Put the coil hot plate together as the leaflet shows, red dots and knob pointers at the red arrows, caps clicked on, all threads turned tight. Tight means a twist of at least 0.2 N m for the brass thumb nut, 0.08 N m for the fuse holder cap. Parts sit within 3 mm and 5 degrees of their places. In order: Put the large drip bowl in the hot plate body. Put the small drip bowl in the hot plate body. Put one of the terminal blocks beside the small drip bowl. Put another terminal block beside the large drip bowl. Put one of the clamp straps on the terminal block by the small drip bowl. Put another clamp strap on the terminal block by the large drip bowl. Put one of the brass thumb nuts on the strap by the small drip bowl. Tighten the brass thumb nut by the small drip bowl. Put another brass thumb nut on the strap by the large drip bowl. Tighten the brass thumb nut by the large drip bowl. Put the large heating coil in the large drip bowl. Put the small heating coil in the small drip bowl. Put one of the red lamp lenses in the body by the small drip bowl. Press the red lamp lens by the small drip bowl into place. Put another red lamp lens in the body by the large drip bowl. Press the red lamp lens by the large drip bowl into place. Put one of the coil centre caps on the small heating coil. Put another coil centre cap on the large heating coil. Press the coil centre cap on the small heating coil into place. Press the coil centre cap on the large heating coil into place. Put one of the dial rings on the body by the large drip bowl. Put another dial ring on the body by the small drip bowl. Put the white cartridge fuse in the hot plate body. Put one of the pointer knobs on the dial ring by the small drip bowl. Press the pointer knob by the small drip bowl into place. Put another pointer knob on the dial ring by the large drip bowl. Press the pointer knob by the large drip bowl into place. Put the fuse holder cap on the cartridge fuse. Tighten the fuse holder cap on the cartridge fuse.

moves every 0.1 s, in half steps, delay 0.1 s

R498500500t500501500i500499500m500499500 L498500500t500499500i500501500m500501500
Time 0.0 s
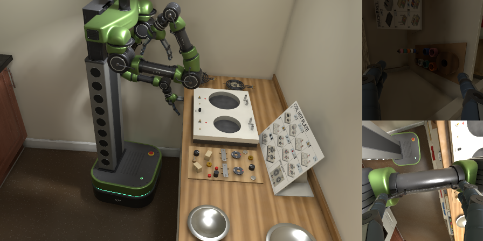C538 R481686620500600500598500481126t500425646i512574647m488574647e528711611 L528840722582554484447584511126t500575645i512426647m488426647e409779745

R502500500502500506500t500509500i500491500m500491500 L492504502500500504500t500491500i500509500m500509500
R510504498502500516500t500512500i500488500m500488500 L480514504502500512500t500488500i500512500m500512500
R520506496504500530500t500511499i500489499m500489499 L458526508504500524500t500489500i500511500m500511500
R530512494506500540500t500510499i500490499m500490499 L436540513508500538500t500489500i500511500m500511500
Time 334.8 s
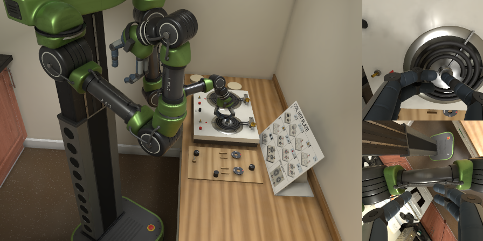C538 R466613449460588524575547453040t500471645i512528646m488528646e494658434 L573772607492600503598509481012t500542641i512513625m488513625e482715574

L484538502
L486522502t500498502
L490504502t500498502
L494488502t500498502
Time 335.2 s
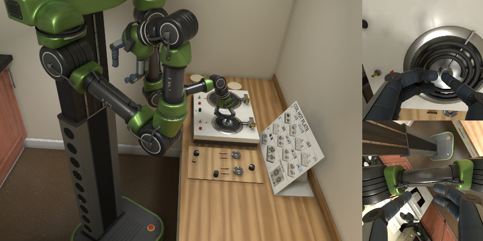C538 R467613449460588524575547453040t500471645i512528646m488528646e494658434 L573772607490599503598510481012t500543640i512514624m488514624e483715574

L496472510502498514500t500498502
L496456524502494510500t500498502
L499448556500486506500t500498502
L497456598500478504500t500501501
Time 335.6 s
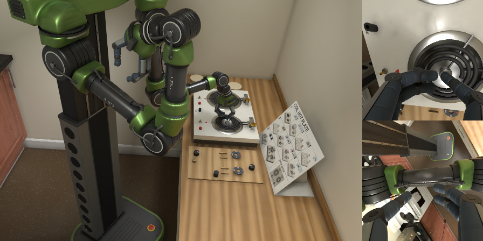C538 R468613450460588524575547453040t500471645i512528646m488528646e494657434 L572768609484599503597516483011t500542643i512514624m488514624e484715575

L497470638500472502500t500503501
L499486664500468502500t500504501
L500494674500468500500
L500498674500470500500t500503501
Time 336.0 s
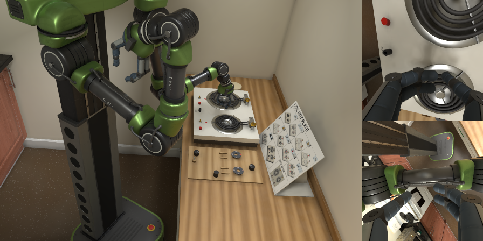C538 R467613450460588524575547453040t500471645i512528646m488528646e494657434 L572764630483598500598517497013t500544644i512514624m488514624e492713581

L497502660502474500500t500503501
L497506638502478500500t500503501
L497512608502484500500t500503500
L497518574502490500500t500503500
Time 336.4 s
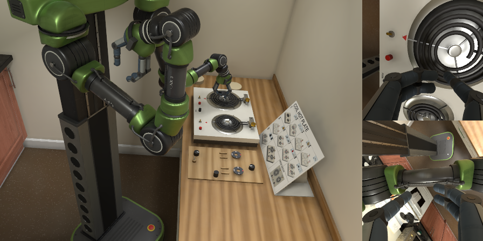C538 R467613450460588524575547453040t500471645i512528646m488528646e494657434 L573765657482598497598518512017t500548645i512514624m488514624e503708596

L496518546502494498500
hold
hold
hold
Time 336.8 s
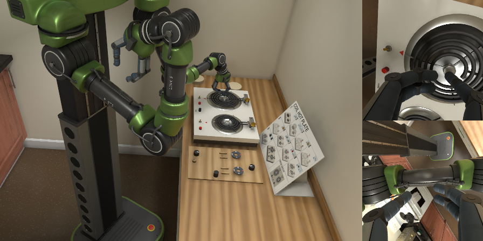C538 R467613450460588524575547453040t500471645i512528646m488528646e494657434 L573767663483599497597517515019t500550645i512514624m488514624e504707600

hold
L498506498500500502500
L498514498
L496530498
L494540496
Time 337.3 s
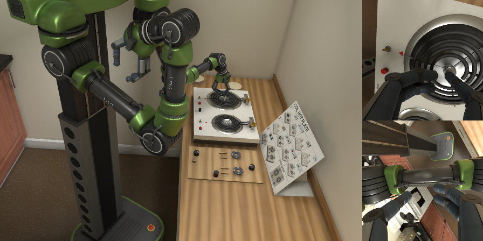C538 R467613450460588524575547453040t500471645i512528646m488528646e494657434 L572768662482598497597518515019t500550645i512514624m488514624e505707600

L490546496
L486556494t500502501
L484560494t500501501
L484562494t500499501
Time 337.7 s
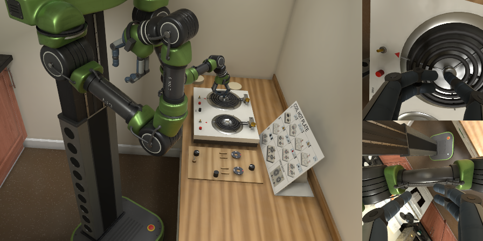C538 R466613449460588524575547453040t500471645i512528646m488528646e494657434 L573771663487599499598513515017t500548644i512514624m488514624e504707599

Lt500498502
L486558494t500498502
Lt500498502
Lt500498502
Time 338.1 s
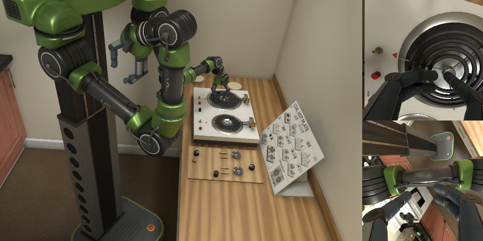C538 R466613449460588524575547453040t500471645i512528646m488528646e494658434 L573772663491600500598509515016t500547643i512514624m488514624e503707599

Lt500498502
hold
L484544494t500498502
L488524496
L492506496
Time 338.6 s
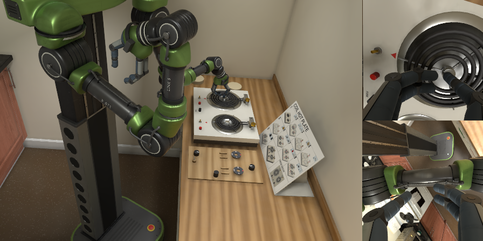C538 R466613449460588524575547453040t500471645i512528646m488528646e494658434 L573772663491600500598509515016t500547643i512514624m488514624e503708598

L496488498t500498502
L498478498t500498502
L496476498
L496472498t500498501
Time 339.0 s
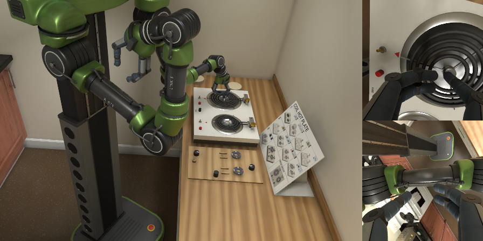C538 R468613451460588524575547453040t500471645i512528646m488528646e494657434 L573770663484599498598516515016t500546645i512514624m488514624e504707599

L496470498t500503501
L496474498t500504500
L498480500
L498488500
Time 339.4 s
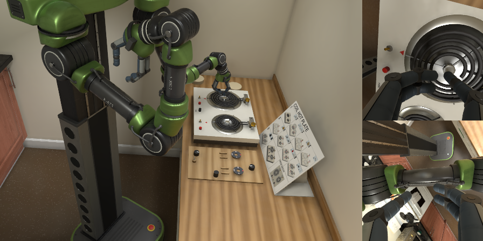C538 R467613450460588524575547453040t500471645i512528646m488528646e494657434 L573766662482598497597518515018t500549646i512514624m488514624e505707600

Lt500501500
hold
hold
hold
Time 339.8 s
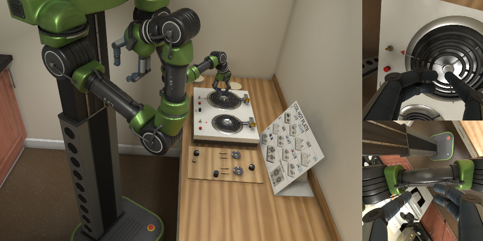C538 R468613450460588524575547453040t500471645i512528646m488528646e494657434 L573765663482598497597518515019t500550646i512514624m488514624e505706600

hold
hold
Lt500487491i500471507m500471507
Lt500493497i500449517m500449517
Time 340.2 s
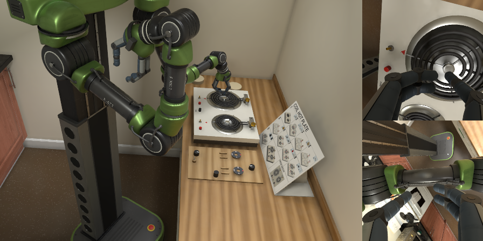C538 R467613450460588524575547453040t500471645i512528646m488528646e494657434 L573765662482598497597518515020t500550645i512513625m488513625e505707600

Lt500504501i500450520m500450520
Lt500518504i500458514m500458514
Lt500523503i500461505m500461505
Lt500522502i500466501m500466501
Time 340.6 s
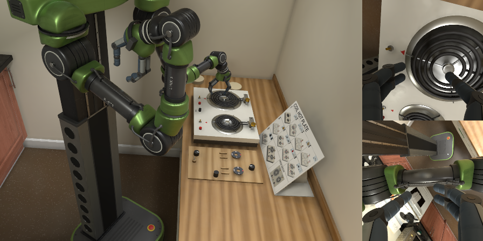C538 R467613450460588524575547453040t500471645i512528646m488528646e494657434 L573765662482598497597518515082t500554645i512456647m488455647e505706600

Li500478499m500478499
Li500490499m500490499
Lt500504499i500496499m500497499
L500498488500502498500t500492499i500509500m500509500
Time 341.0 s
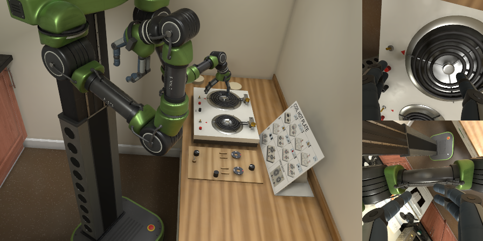C538 R467613450460588524575547453040t500471645i512528646m488528646e494657434 L573765662482598497597518515126t500573646i512427647m488427647e505706600

L504498468500506498500t500489499i500512500m500512500
L509500434502514496500t500489500i500511500m500511500
L515500394502524494500t500489499i500510499m500511499
L521498360502532490500t500489500i500511500m500511500
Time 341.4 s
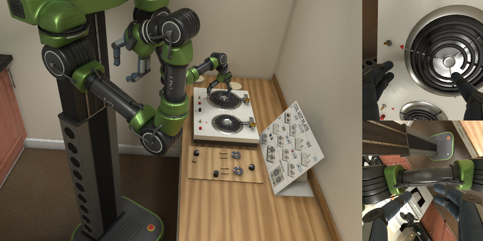C538 R467613450460588524575547453040t500471645i512528646m488528646e494657434 L574765657483599498598517511105t500562646i512440647m488440647e504708597

L525498338500540488500t500489500i500511500m500511500
L526498326498544486500t500488498i500512499m500512498
L526500324496548486500t500488494i500512495m500512494
L525504336496546486500t500487489i500512490m500513489
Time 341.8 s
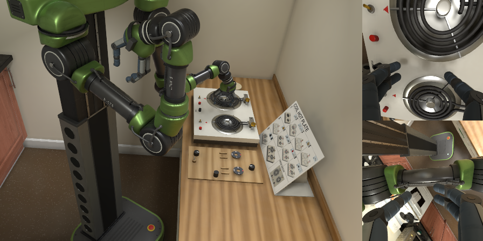C538 R467613450460588524575547453040t500471645i512528646m488528646e494657434 L579765628491600502599510486071t500545643i512456645m488457644e494713583

L521510356496542488500t500487486i500513485m500513486
L517516386496532492500t500488490i500511489m500511490
L511522420498524494500t500489495i500510494m500510495
L508522452t500501500i500498500m500498500
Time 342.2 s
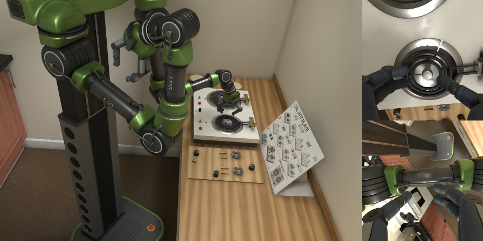C538 R467613450460588524575547453040t500471645i512528646m488528646e494657434 L583767608496600502594504467040t500529630i512472631m488472631e490714577

L502516476t500496498i500504499m500503499
Lt500498499i500501499m500501499
Lt500495498i500504499m500504499
Lt500495498i500503499m500504499
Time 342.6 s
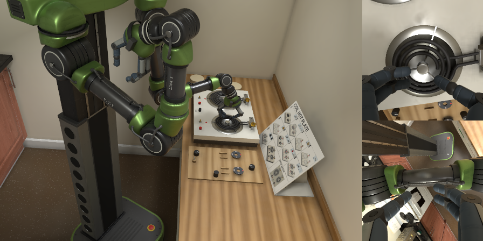C538 R467613450460588524575547453040t500471645i512528646m488528646e494657434 L583769605497600502593504464036t500526629i512473631m488474631e489714577

Lt500498500i500503500m500503500
L496500500i500501500m500501500
L496510500498500500500i500502500m500501500
L496524500t500499500i500501500m500501500
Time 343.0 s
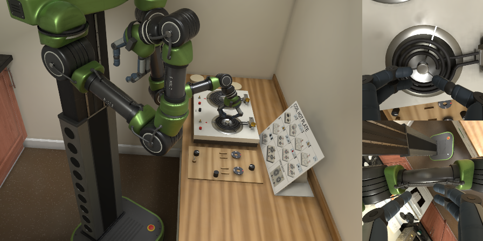C538 R467613450460588524575547453040t500471645i512528646m488528646e494657434 L583770605497600502593503464031t500524629i512476630m488477630e489714577

L498532500t500500501
L498536500
L498530500500502500500
L496524500
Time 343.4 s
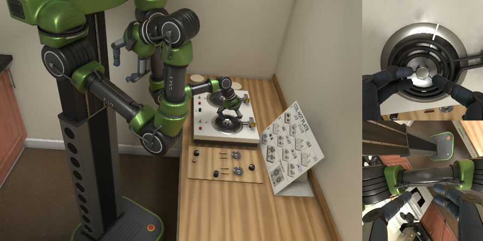C538 R467613450460588524575547453040t500471645i512528646m488528646e494657434 L583775605497600501593503464030t500524630i512477630m488477630e489714577

L498516500
hold
Lt500501500
L498504500
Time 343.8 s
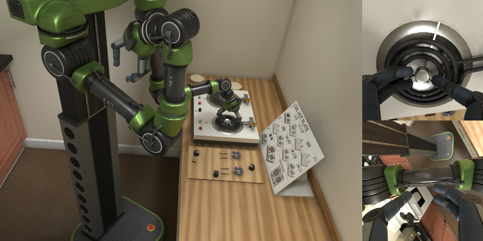C538 R467613450460588524575547453040t500471645i512528646m488528646e494657434 L583777605497600501593503463029t500523629i512477630m488477630e489714577

hold
hold
Lt500497501i500504500m500504500
Lt500496501
Lt500496501i500505501m500505501
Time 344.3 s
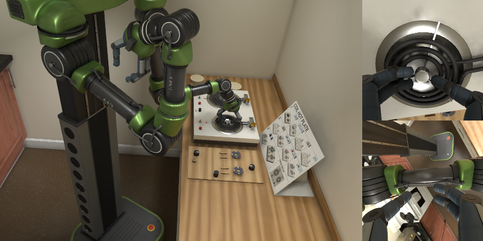C538 R467613450460588524575547453040t500471645i512528646m488528646e494657434 L583778605497600501593503463024t500520629i512479630m488480630e489714577

Lt500495500i500505500m500505500
Lt500501500i500505500m500505500
L496498500t500501500i500505500m500505500
Lt500498499i500501499m500501499
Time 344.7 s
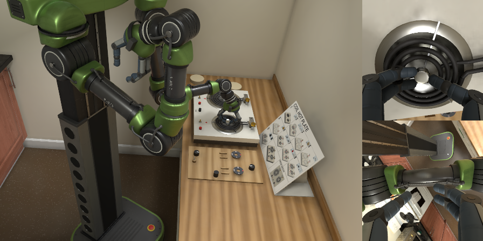C538 R467613450460588524575547453040t500471645i512528646m488528646e494657434 L583778605497600501593504463019t500520630i512484631m488484631e489714577

Lt500494498i500501499m500501499
Lt500493497
Lt500496498
Lt500497499i500503499m500502499
hold
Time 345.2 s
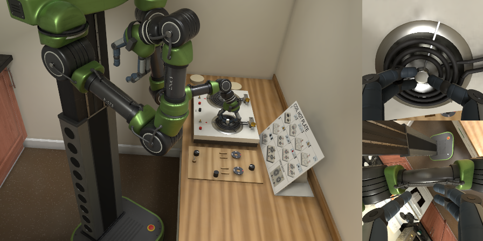C538 R467613450460588524575547453040t500471645i512528646m488528646e494657434 L583777605497600501593503463016t500516629i512483631m488484631e489714577

hold
Li500503498
L498500498
L500500498
L502500496t500498500
hold
Lt500498499m500503499
Li500504498
hold
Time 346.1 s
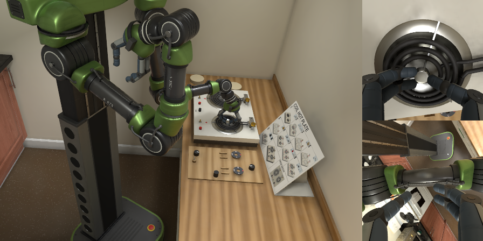C538 R467613450460588524575547453040t500471645i512528646m488528646e494657434 L584777604497600501593503463017t500517629i512483631m488484631e490714577

hold
Lt500499500i500502499m500502499
L498498500t500500501i500500501m500501500
Lt500502500i500498500m500498500
Lt500503500i500497500m500497500
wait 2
L498496500t500501500m500499500
L498492500t500501500
L498486500
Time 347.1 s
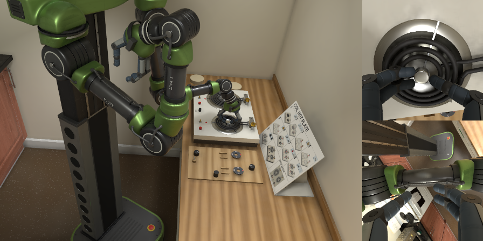C538 R467613450460588524575547453040t500471645i512528646m488528646e494657434 L584777604497600501593504463022t500520629i512480631m488481631e490714577

L498480500
L498476494
L500474484
L502474470
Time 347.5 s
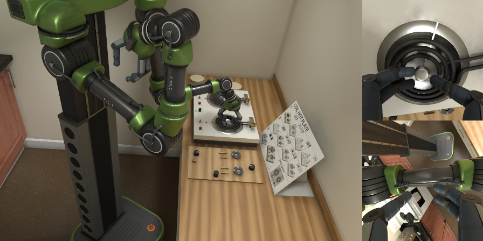C538 R467613450460588524575547453040t500471645i512528646m488528646e494657434 L584775604497600501593503463023t500520629i512480631m488481631e489714577

L504478456
L504484458
L502490470
Lt500501501
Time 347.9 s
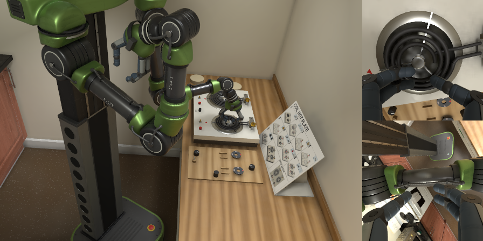C538 R467613450460588524575547453040t500471645i512528646m488528646e494657434 L585772598497600501593504463023t500520629i512480631m488481631e488714575

hold
hold
hold
L502498478500506500500t500508500i500492500m500492500
L506498450500516500500t500516505i500484505m500484505
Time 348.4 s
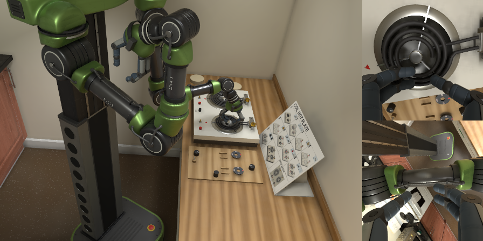C538 R467613450460588524575547453040t500471645i512528646m488528646e494657434 L585771597497600501593504463025t500521630i512480631m488480631e488714575

L513498406500534498500m500485505
L519500368498550498500
L523506340498562498500
L524518332498566498500
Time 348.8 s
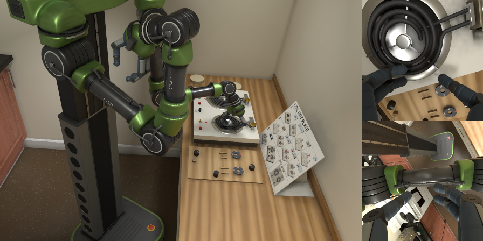C538 R467613450460588524575547453040t500471645i512528646m488528646e494657434 L587771582497600502585503447055t500536635i512465636m488465636e490714574

L521542352498556498500
L515562384498544500500
L509566426498526500500
L504560460498514500500
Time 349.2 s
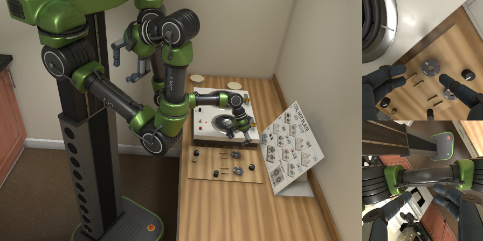C538 R467613450460588524575547453040t500471645i512528646m488528646e494657434 L591778560498600502565503424056t500537635i512464636m488464636e495713572

L500538482498506498500
L498520494
hold
hold
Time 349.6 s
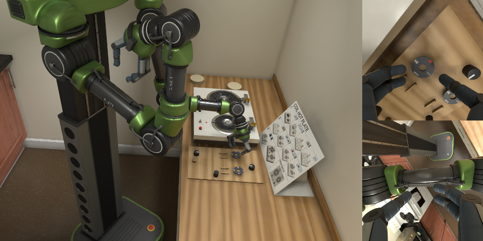C538 R467613450460588524575547453040t500471645i512528646m488528646e494657434 L592785556498600502562502421056t500537635i512464636m488464636e496713571

hold
L498512502
L498526502
L496536502502502500500
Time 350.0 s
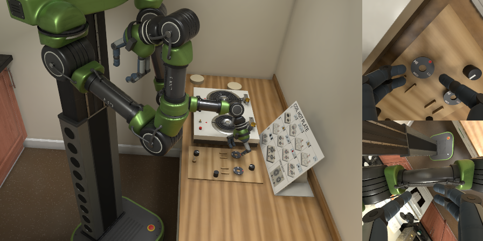C538 R467613450460588524575547453040t500471645i512528646m488528646e494657434 L592786556499600502562502421056t500537635i512464636m488464636e496713571

L496538502
L496534500
L498526500
L498516500
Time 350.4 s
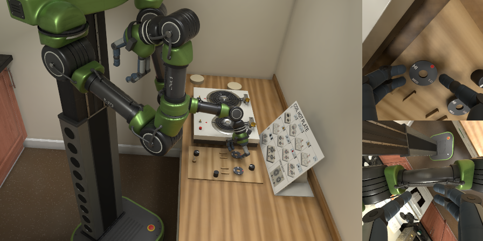C538 R467613450460588524575547453040t500471645i512528646m488528646e494657434 L591792556498600502561503421056t500537635i512464636m488464636e498713571

L498508500
L498504500
hold
hold
